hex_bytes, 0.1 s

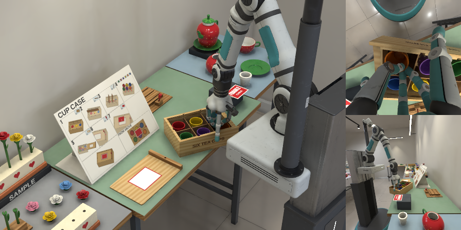R 171 1363 1803, -5 100 1, -92 -5 38, 1, tips 0 -8 146, 95 -31 143, 6 6 147, -6 6 147, -96 -32 143. Base. Camera 1435, 0 59 81, 100 1 0

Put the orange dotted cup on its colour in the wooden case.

8007FF80E800800800FFF8007C681A7E280680C82D82781A7D982D81A80D80780D800800800
